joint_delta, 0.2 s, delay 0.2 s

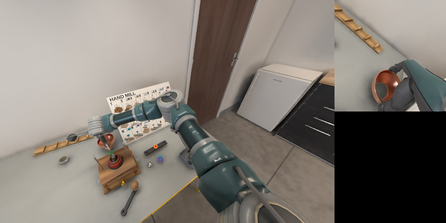R joints 91 18 -108 80 -125 59 -102, 664 18 63, 1 0 -100, 100 -1 1, 87, tips 13 -4 124, 23 98 127, 6 98 126, -10 43 56, -22 41 51. Torso joints 611. Base. Camera 124 -51 586, 66 -44 -61, -56 -83 0

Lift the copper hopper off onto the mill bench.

R498499498500501501501502t500497501i500502499m500503500r500500500l500500500 B500500500
